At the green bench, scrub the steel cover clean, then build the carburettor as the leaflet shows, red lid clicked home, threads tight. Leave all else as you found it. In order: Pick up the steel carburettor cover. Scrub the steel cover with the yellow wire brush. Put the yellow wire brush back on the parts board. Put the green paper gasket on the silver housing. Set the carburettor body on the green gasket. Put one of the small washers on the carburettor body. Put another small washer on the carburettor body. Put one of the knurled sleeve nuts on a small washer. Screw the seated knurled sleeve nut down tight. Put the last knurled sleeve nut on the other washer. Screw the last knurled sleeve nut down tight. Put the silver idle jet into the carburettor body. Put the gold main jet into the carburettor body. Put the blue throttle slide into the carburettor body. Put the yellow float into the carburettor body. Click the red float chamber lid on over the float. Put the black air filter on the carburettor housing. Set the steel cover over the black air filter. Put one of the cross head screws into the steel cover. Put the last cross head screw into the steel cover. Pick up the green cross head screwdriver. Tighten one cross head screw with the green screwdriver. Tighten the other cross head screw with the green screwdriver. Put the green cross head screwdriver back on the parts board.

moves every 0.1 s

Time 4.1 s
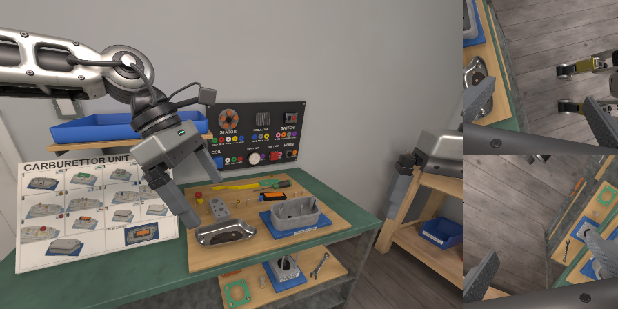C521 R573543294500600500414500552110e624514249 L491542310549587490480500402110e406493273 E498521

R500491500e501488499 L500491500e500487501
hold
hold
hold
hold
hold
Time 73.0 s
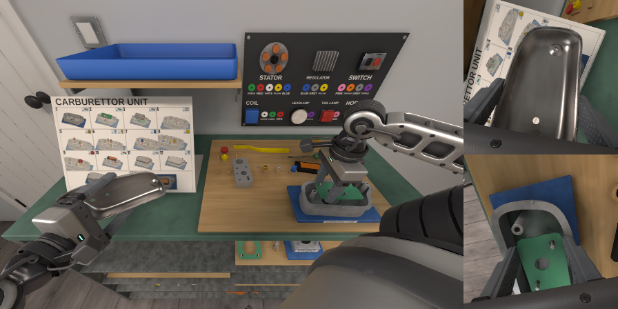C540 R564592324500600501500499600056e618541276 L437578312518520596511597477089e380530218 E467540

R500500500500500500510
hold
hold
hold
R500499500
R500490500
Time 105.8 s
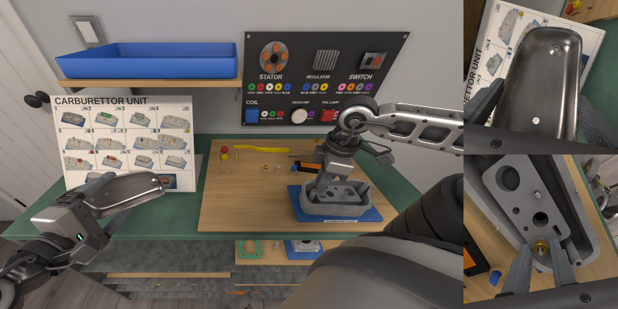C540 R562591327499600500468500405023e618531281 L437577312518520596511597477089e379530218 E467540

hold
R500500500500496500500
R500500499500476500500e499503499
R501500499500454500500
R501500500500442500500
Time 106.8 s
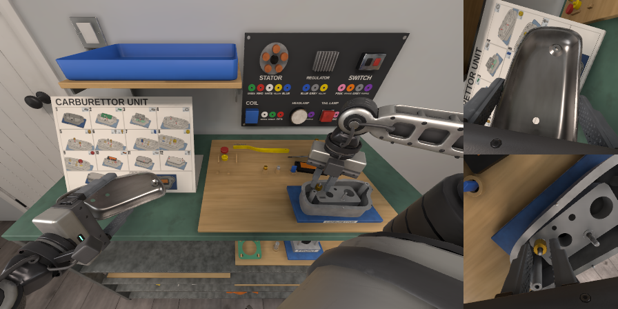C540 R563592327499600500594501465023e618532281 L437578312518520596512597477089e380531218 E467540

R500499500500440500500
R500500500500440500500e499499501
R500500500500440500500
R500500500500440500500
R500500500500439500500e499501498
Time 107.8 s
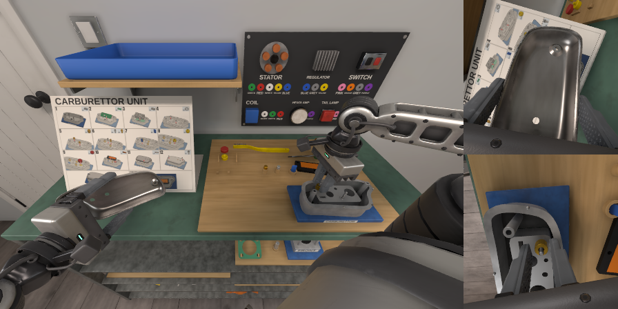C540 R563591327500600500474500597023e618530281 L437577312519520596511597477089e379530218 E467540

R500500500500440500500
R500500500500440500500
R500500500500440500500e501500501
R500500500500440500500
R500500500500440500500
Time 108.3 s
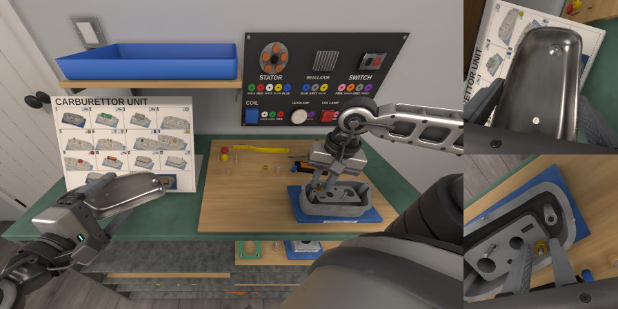C540 R563592327500600500402500522023e618530281 L437578312518520596511597477089e379530218 E467540

R500500500500440500500e501500500
R500500500500440500500
R501500500500444500500
R500500500500464500500
R500500500500486500500
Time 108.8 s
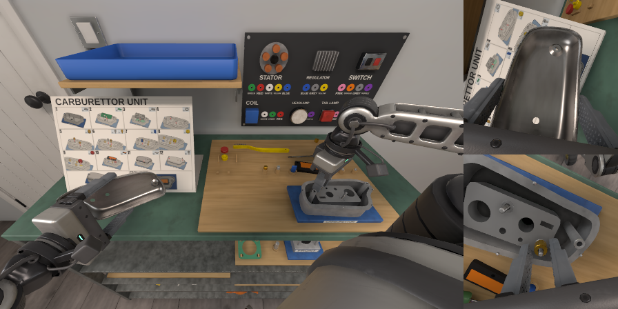C540 R563592327500600500420500440023e618529281 L437578312518520596511597477089e380530218 E467540

hold
hold
R500500500500501500494
hold
hold
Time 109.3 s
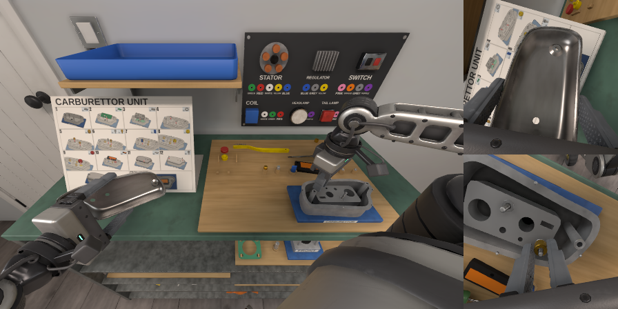C540 R563592327500600500420500440017e618529281 L437578312519520596511597477089e380530218 E467540

R500500500500500500494
hold
R500500500500500500495
hold
R500500500500500500495
R500500500500504500500e501504500
R500500500500524500504e500504499
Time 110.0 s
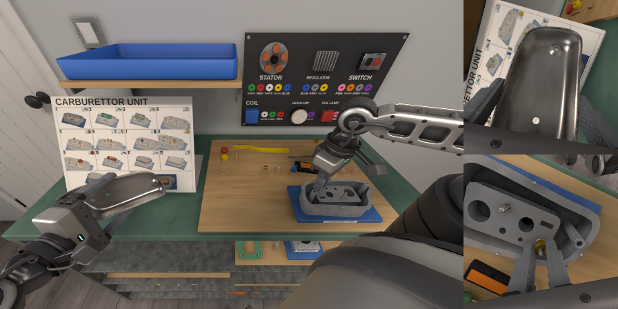C540 R563592327500600500419500441015e618530281 L437578312519520596511597477089e380530218 E467540

R500500500500546500500
R500500499500557500500
R500500499500560500500e501502500
R500500500499560500500
R500500500499560500500
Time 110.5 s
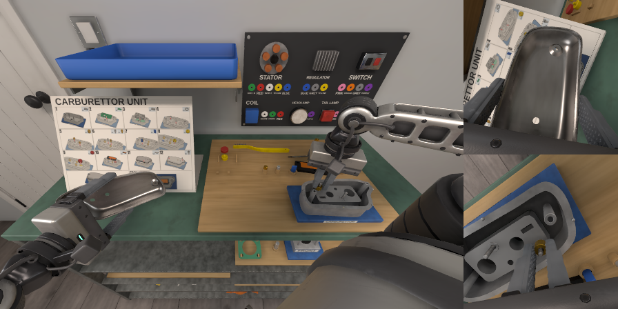C540 R562592327500600500406500534014e618530281 L437578312519520596511597477089e379530218 E467540

R500500500500560500500e501501500
R500500500500560500500
R500500500500560500500
R500500499500560500500e501501499
R501500499500560500500
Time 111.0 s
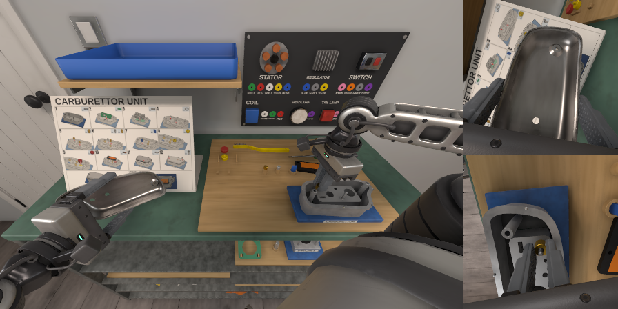C540 R562592327499600500486500599014e618530281 L437577312518520596511597477089e380530218 E467540

R501500499500560500500e500502500
R500500499499561499500
R500500499499561499500e501502501
R500500499500560500500 Le500496502
R500500499500560500500e499503498
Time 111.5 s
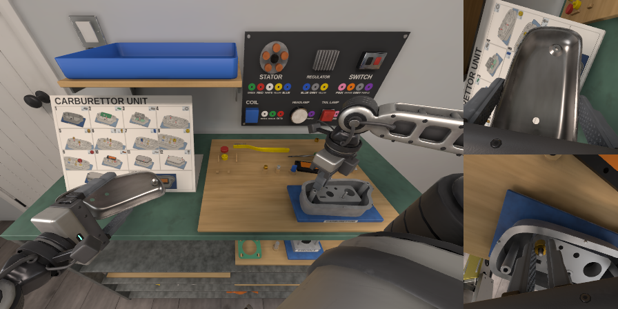C540 R562591327500600500582500557014e618531281 L437577312519521596512597477089e380530218 E467540

R500500499499560500500
R500500499499560500500
R500500499500560500500e499501499 L500499500
R500500499500560500500
R500500499499560500500
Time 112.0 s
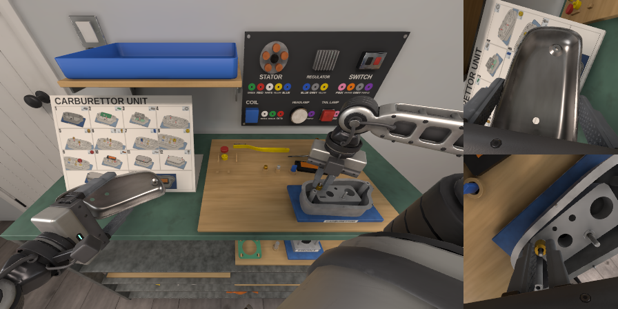C540 R563591327500600500583501444014e618531281 L437577312519520596511597477089e380529218 E467540

R500500499499560500500e500502500 Le500500501
R500500499499560500500
R500500499499560500500
R500500499499560500500e500503499
R500500499499556500500
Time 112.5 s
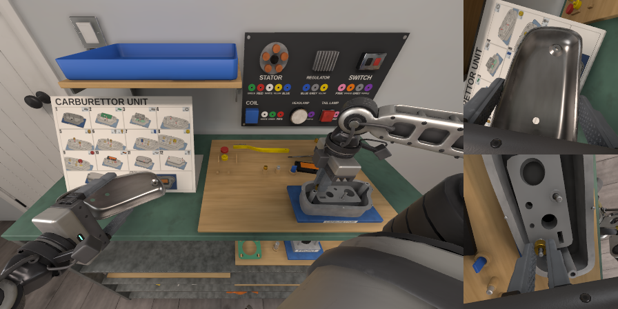C540 R563592327499600500489500401014e618532281 L436578312518520596511597477089e380530218 E467540

R500500499500536500500
R500500499500514500500
hold
hold
R500500499499500500510
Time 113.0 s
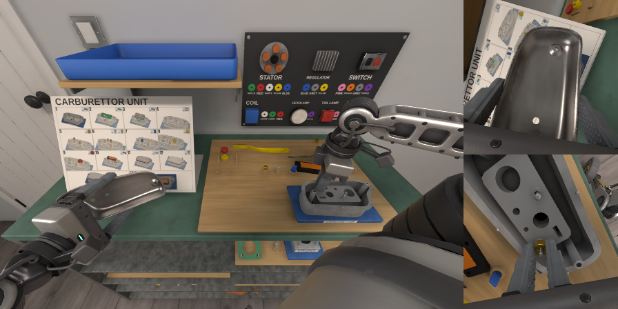C540 R563592327499600500468500405014e618532281 L437578312519520596511597477089e380530218 E467540

R500500499499500500509
hold
hold
R500500501500495500500
R500499501501475500500
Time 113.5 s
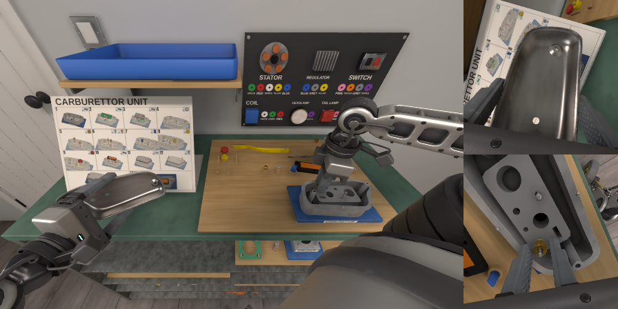C540 R562592327499600500474499404023e618532281 L437578312518520596511597477089e380530218 E467540

R500499500501454500500e499501500
R500499500500443500500
R500500500500440500500
R500500500500440500500e500500500
R500500500501440500500
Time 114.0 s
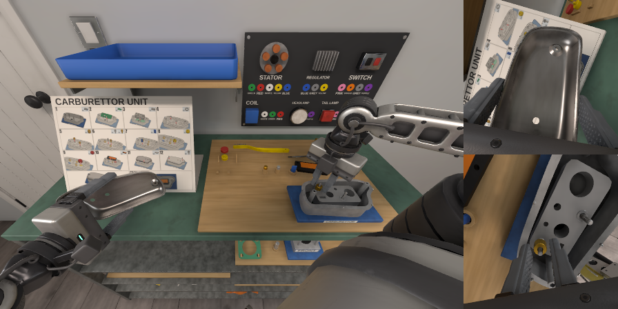C540 R563592327500600500562500421023e618532281 L437578312518520596511597477089e380530218 E467540

R500500500500440500500
R500500500500440500500e499499500
R500500500500440501500
R500500500500440501500
R500500500500440500500e499501499
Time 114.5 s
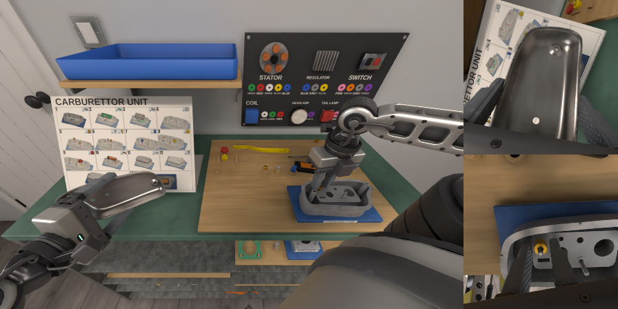C540 R563592327500600500598501518023e618531281 L436578312518520596511597477089e380530218 E467540

R500500500501440500500
R500500500501440500500
R501500500500440500500e500498501
R500500500500439500500
R500500500500439501500e500500501
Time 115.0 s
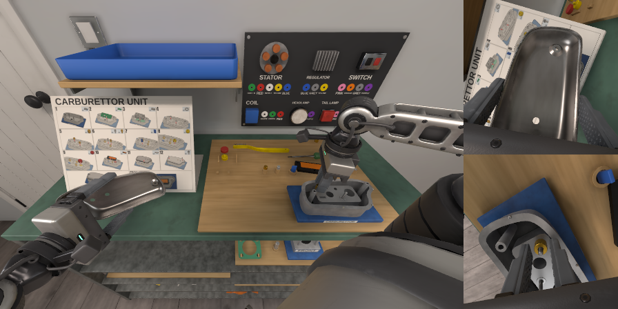C540 R563592327500600500528500596023e618530281 L437578312518520596511597477089e380529218 E467540

R500500500500440501500
R500500500500440500500e501501500
R500500500500440500500
R500500500500440500500
R500500500500440500500e501500501
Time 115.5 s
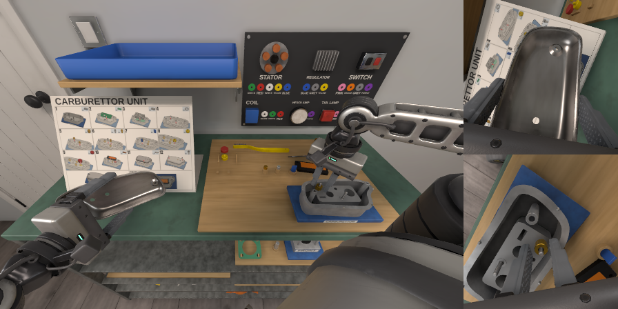C540 R563592327500600500428500569023e618530281 L437577312519520596511597477089e380529218 E467540

R500499500500440500500
R500499500500440500500
R500500500500440501500e501499499
R500500500500440501500
R500500500501444500500e501501499
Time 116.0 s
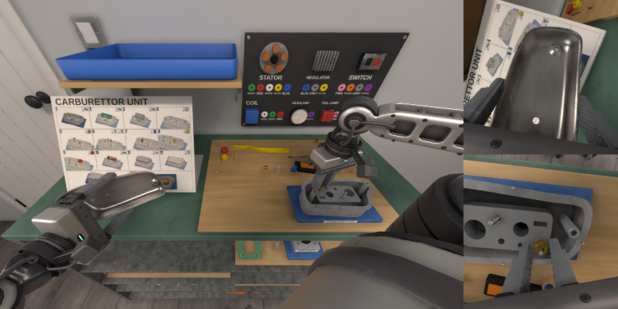C540 R563592327499600499405499468023e618530281 L436578312518520596511597477089e380530218 E467540

R500500500501464500500
R500500500500486500500
hold
hold
R500500500500501500494
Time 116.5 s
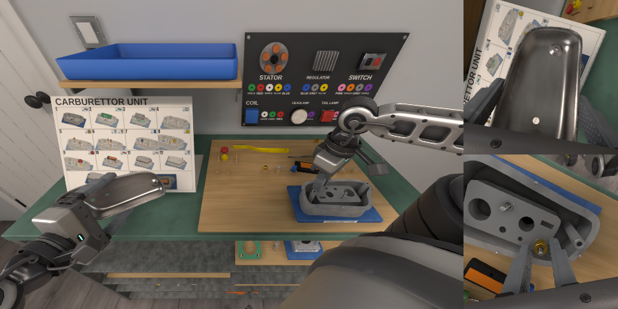C540 R562592327499600500420499439023e618530281 L437578312518520596511597477089e380530218 E467540

hold
R500500500500500500494
hold
R500500499500500500495
hold
R500500499500504500495
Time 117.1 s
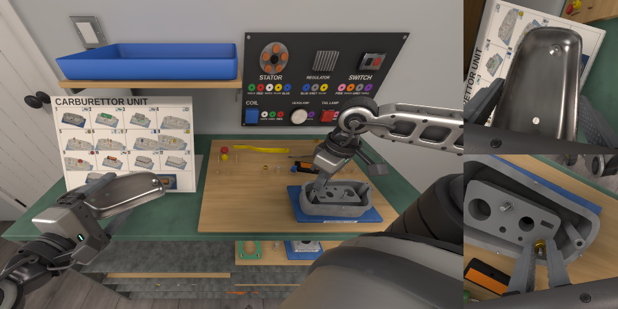C540 R562592327500600500420500440015e618530281 L437578312519520596511597477089e380530218 E467540

R500500500500524500500
R500500500499546500500e501502501
R500500500499557500504
R500500500500560500500
R500500500500560500500e501502500
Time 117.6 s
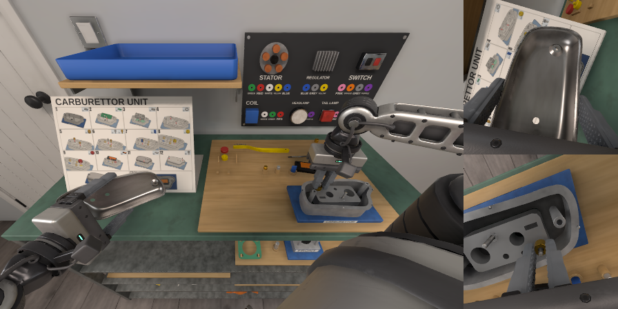C540 R562592327500600500403500523014e618530281 L437578312518520596511597477089e380530218 E467540

R500500500500560500500
R500500500500560500500
R501500500500560500500e501500500
R501500500500561500500
R501500500500561500500e500502501
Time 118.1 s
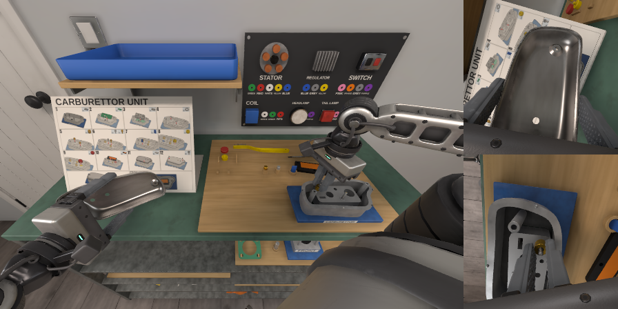C540 R562592327499600500476500597014e618530281 L437578312518520596511597477089e380530218 E467540

R501500499499560499500
R501500499499560499500e501502500
R501500499500560500500
R501500499500560500500
R501500499499560499500e500502501 Le499500500
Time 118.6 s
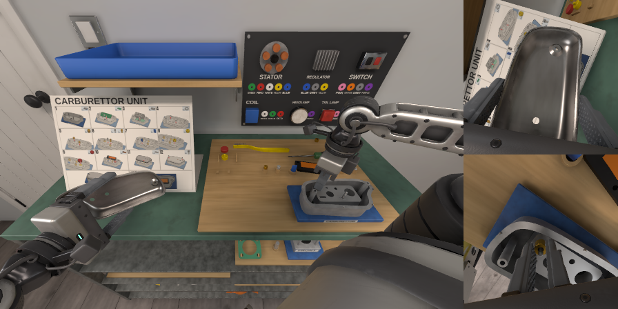C540 R562591327499600501567500574014e618530281 L437577312519520596511597477089e380529218 E467540

R501500499499560499500
R500500499499560500500
R500500499499560500500e500502499
R500500499499560500500
R500500499499560500500
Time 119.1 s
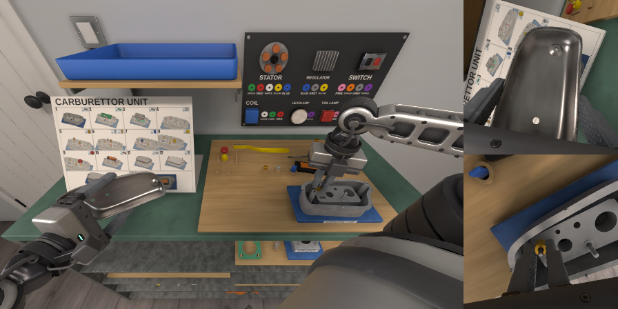C540 R562592327499600500593501464014e618532281 L436578312518520596511597477089e380530218 E467540

R500500499500560500500e499500500
R500500499500561500500
R500500499499560500500e500503499
R500500499499560500500
R500500499499560500500
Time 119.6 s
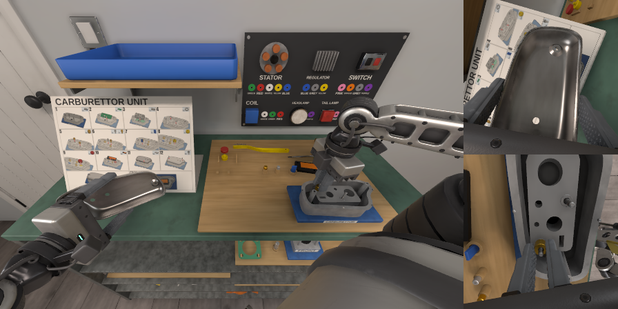C540 R563592327499600500521500402014e618532281 L437578312519520596511597477089e380530218 E467540

R500500499499556500500e499501501
R500500499499536500500
R500500499500514500500
hold
hold
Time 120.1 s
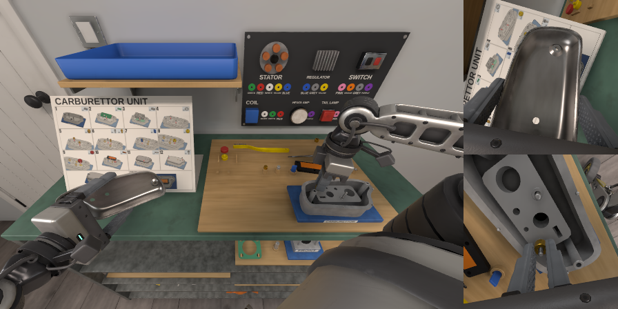C540 R563592327499600500468500405014e618532281 L437577312519520596511597477089e380530218 E467540

R500500499499500500510
R500500499499500500509
R500500500500496500500
R500500501500477500500
R500499501500457500500e500501500
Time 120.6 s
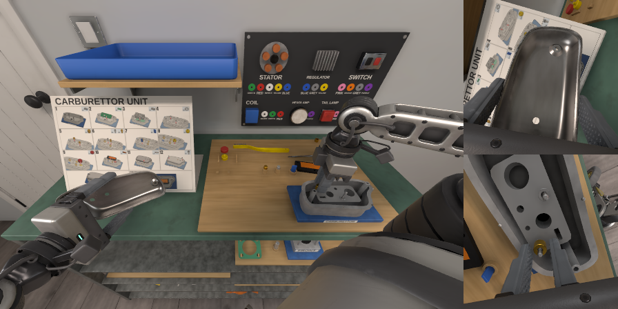C540 R563592327500600499489499401023e618531281 L437577312518520596511597477089e380530218 E467540

R500499500501447500500
R500500500501446500500
R500501500500445500500e500500500
R500500500500445500500
R500500500500445500500
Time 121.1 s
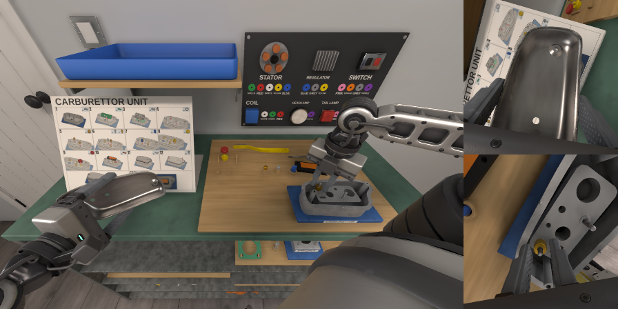C540 R563592327500600500577500436023e618532281 L436578312518520596511597477089e380530218 E467540

R500500500500445500500e500499500
R500500500500445501500
R500500500500445501500
R500500500500446500500e499501499
R500499500501445500500
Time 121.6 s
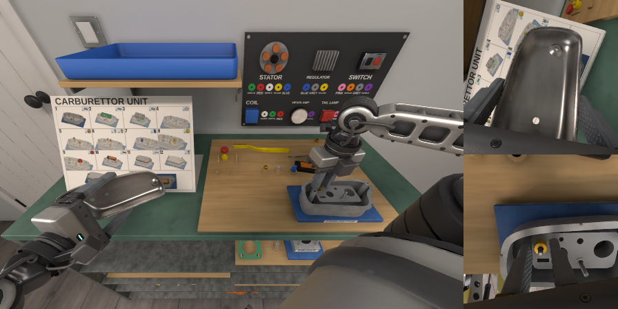C540 R563592327500600500598500521023e618531281 L437577312518520596511597477089e380530218 E467540

R500499500501445500500
R500500500500445500500e500500500 Le499500500
R500501500500445500500
R500500500500445500500
R500500499500445500500e500499501
